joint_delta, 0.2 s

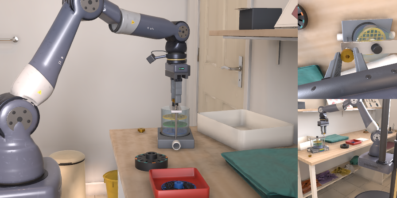R joints -19 39 59 0 81 -161, 570 173 171, 1 0 -100, 0 100 0, 28. Torso joints 419. Camera 162 -1097 391, 24 96 -16, 97 -24 0

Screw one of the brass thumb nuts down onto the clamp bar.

R500502507500492501490
